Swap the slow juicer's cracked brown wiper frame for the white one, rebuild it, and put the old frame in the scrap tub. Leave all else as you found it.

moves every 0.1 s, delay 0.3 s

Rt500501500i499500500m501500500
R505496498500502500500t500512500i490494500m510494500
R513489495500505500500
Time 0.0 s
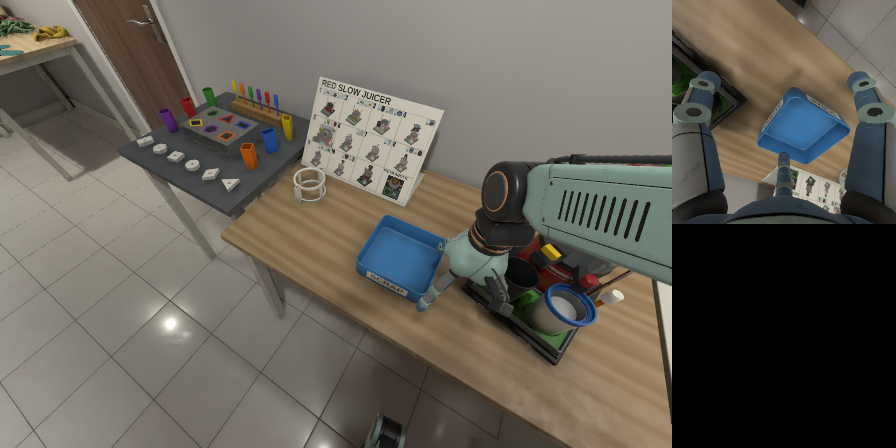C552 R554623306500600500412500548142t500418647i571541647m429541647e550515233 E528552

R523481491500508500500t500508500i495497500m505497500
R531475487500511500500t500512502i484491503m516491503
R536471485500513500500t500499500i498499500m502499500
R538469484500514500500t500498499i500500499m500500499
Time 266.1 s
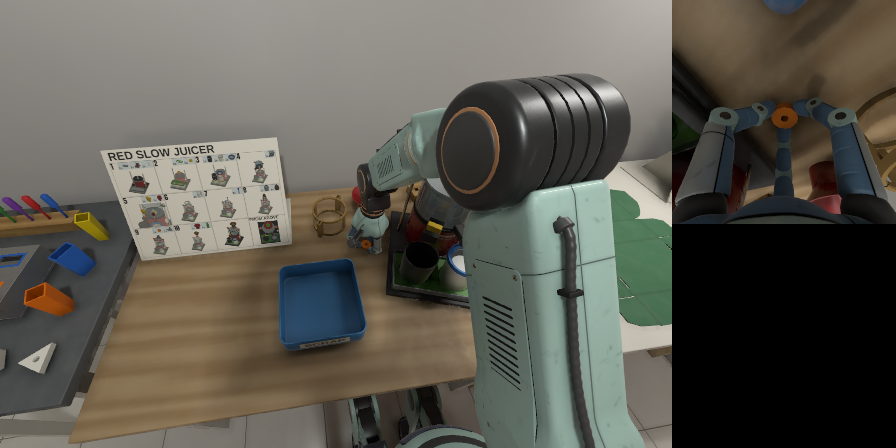C552 R520660358500600500457500590023t500481646i517510646m483509646e535536298 E492551

R510448505499480499500
R510447505499480500500
R511448505500480500500
R512448506500477500500
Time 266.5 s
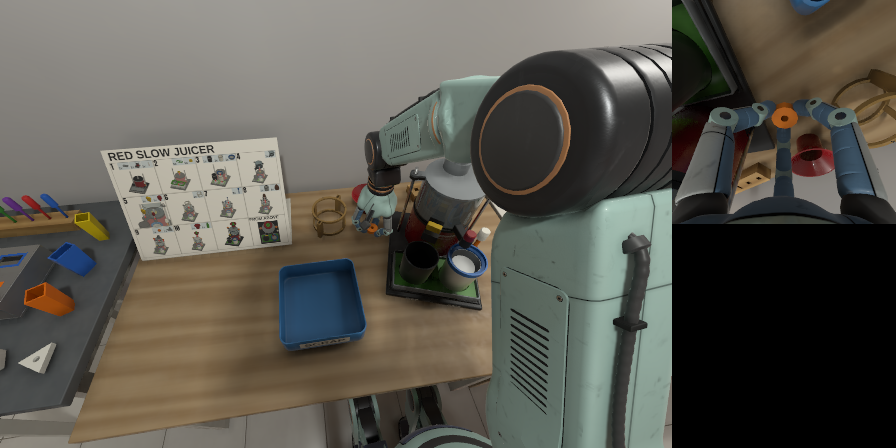C552 R522640360500600501439499579023t500481646i517510646m483509646e538528289 E492551

R512449506500476500500
R512451506500476499500
R512454506500476499500
R510466505500481500500
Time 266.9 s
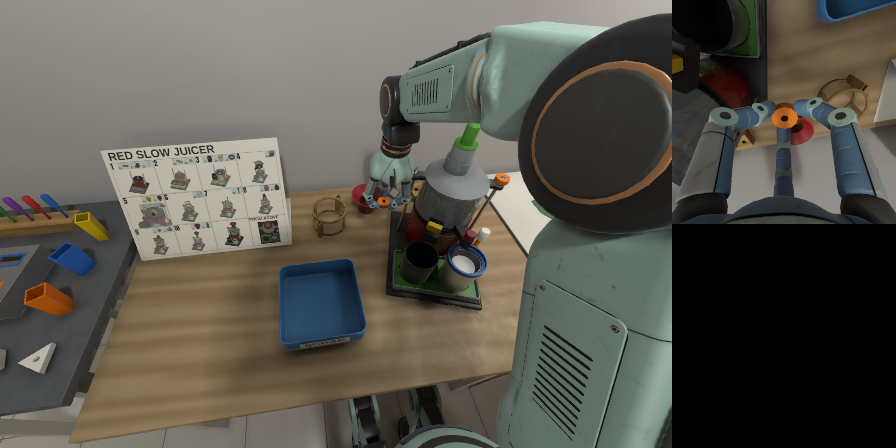C552 R527617362500600500417499556023t500481646i517510646m483509646e541523282 E492551

R508478505499484500500
R508489505499483500500
R511496506500479500500
R514499507501473500500
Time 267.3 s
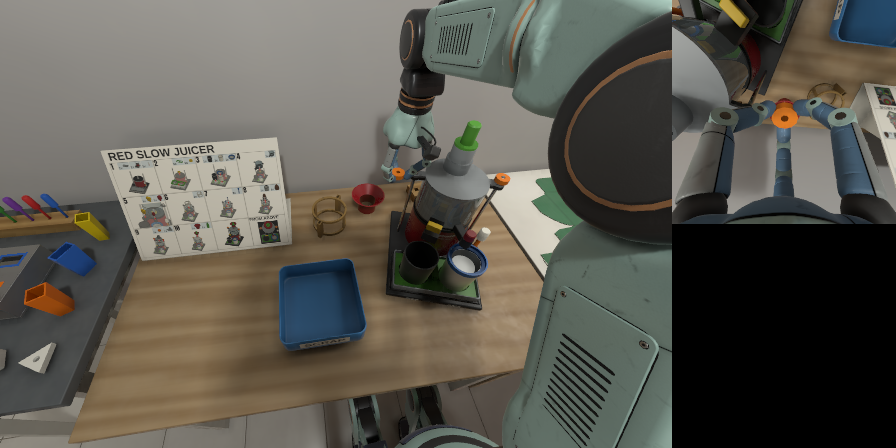C552 R532598364500600501403499525023t500481646i517510646m483509646e543521279 E492551

R516499507500469499500
R516500508500468499500
R515501508500469500500
R512500506501476500500
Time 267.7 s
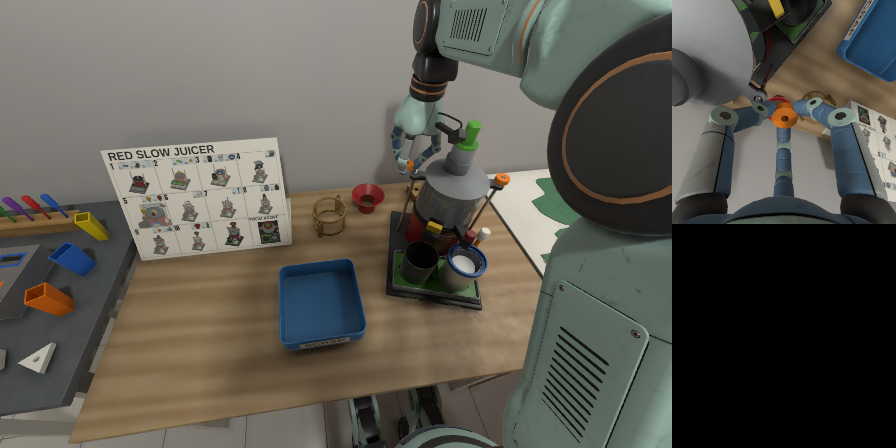C552 R537595367499600500400499493023t500481646i517510646m483509646e544522281 E492551

R508500504501484499500
R504500502500492499500i483490491m514493493
hold
hold
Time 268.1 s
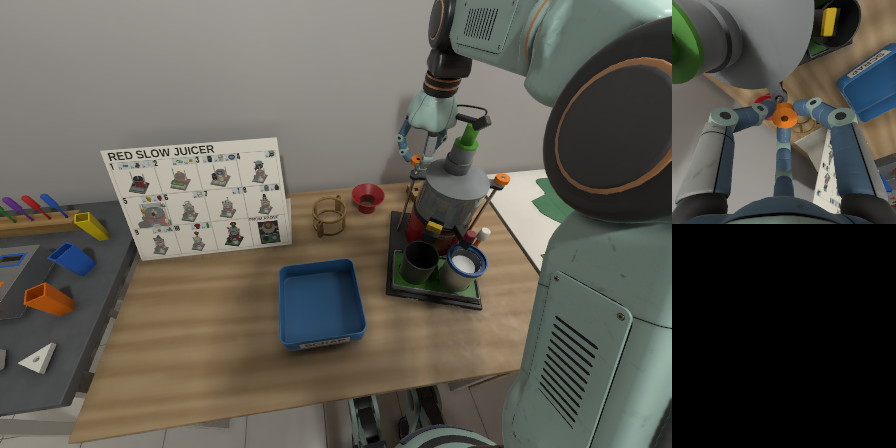C552 R543595370499600500412500452023t500481646i517510646m483509646e546524283 E492551

hold
R500501500
R500503501
R500504501
R499505501
